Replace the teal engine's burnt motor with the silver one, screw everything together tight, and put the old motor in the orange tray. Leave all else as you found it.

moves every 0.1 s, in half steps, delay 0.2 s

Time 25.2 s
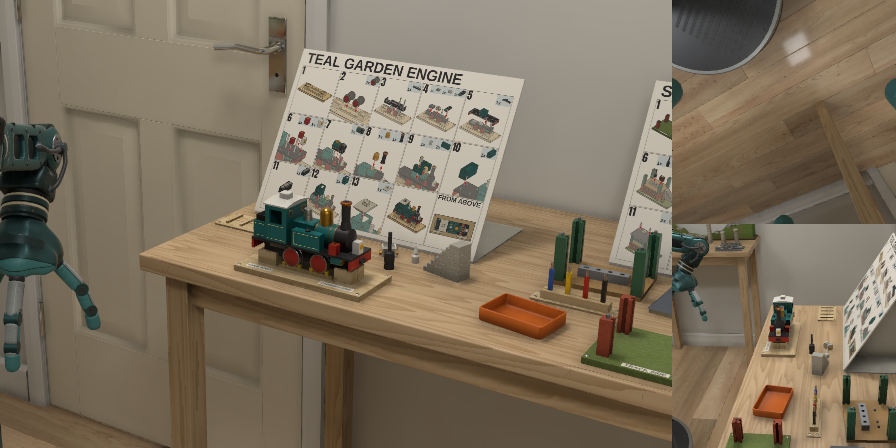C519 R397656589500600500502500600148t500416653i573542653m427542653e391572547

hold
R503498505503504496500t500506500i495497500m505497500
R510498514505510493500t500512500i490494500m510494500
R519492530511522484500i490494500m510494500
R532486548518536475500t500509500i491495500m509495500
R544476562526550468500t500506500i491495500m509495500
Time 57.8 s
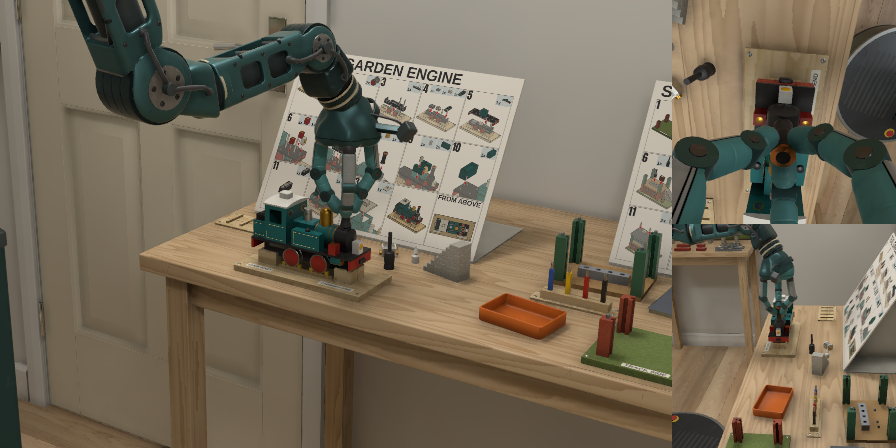C519 R501625633500600499416500445008t500487652i510506653m490506652e440569577

Ri489492494m510495495
Rt500504498i494496497m505498497
R500500500500502500500t500500501i499500500m501500500
R500500500500508500500t500499500i501500500m499500500
R502500500500516500500t500498500i501501500m499501500
R502502500500538500500t500498499i502501499m498501499
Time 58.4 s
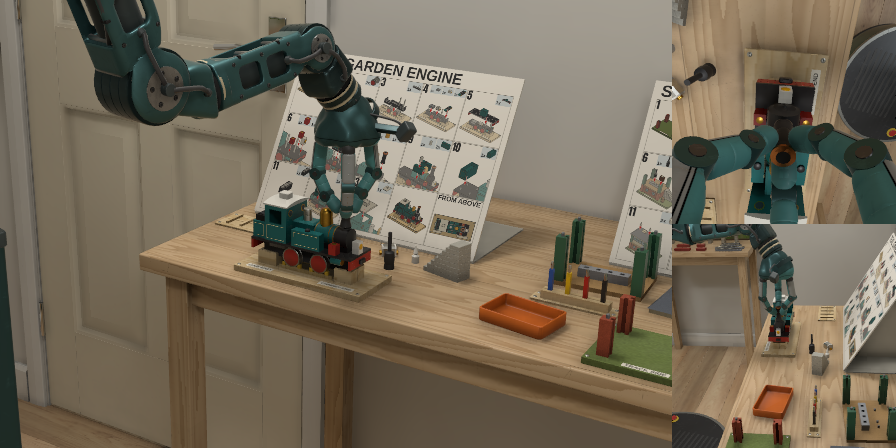C519 R501625633500600500415500447010t500486653i512507653m489506652e440569577

R500502500500570500500t500497499i502501499m498501499
R500500502500594500500t500498500i502501500m498501500
R500498502500602500500t500499500
R500500502500602500500i502501500
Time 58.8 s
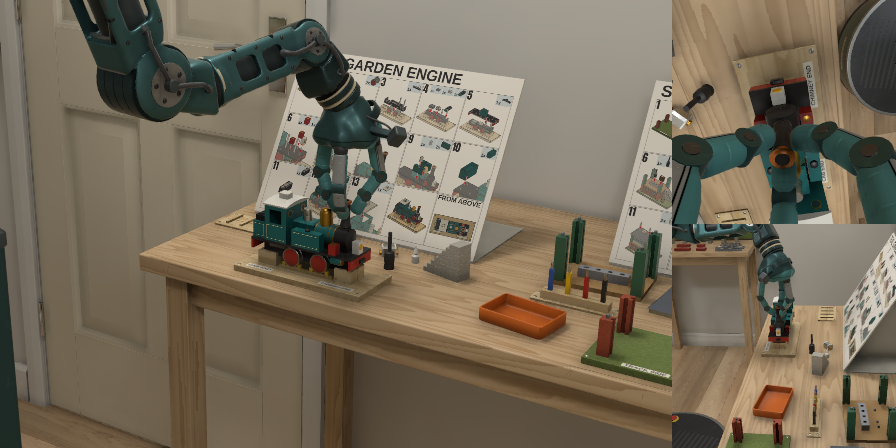C519 R501625633500600500401500488015t500483652i514508652m487508652e441568581

R500500502500604500500
R502500500498604500500
R502498502498604500500
R500500502500602500500
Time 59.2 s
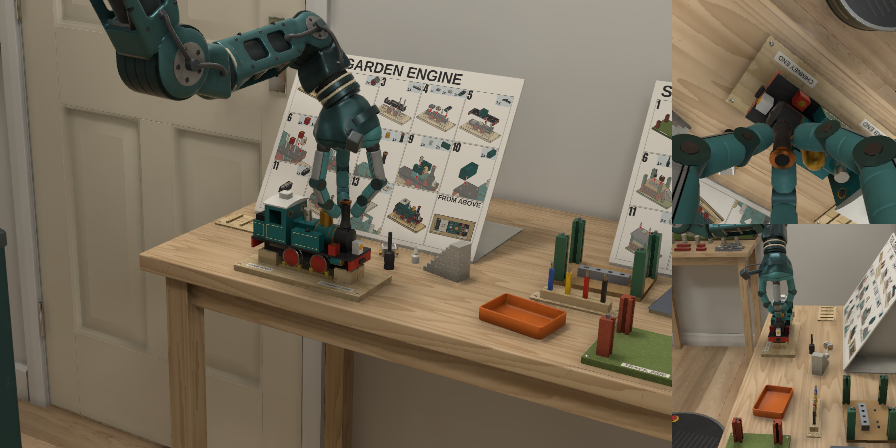C519 R501625633500600501418500558017t500483652i515509652m486508652e446562591

R500500500500602500500m499501500
R500500498500602502500
R502498500500602502500
R502498500500602502500
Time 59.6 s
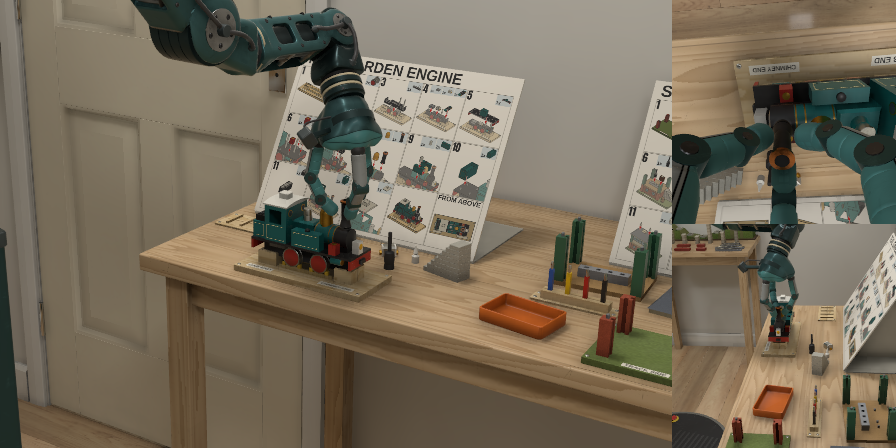C519 R501625633500600500477500597018t500483652i515509653m485508652e456553600

R502498500500604500500
R500498498500604500500
R500498498500602500500
R500500500500602502500
